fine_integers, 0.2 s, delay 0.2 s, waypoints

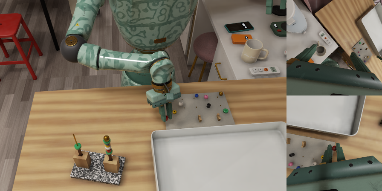R 569 -123 75, 35 6 -94, 18 -98 1, 14. L 338 412 280, 43 -3 -90, 38 -90 22, 110. Base. Camera 1078 -372 874, -61 19 -77, 30 95 0
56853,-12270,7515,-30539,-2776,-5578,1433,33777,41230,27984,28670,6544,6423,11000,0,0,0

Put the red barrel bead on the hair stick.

58092,-20777,12572,-30821,-1707,-5580,0,33785,41180,27996,28671,6543,6433,11000,27,56,13
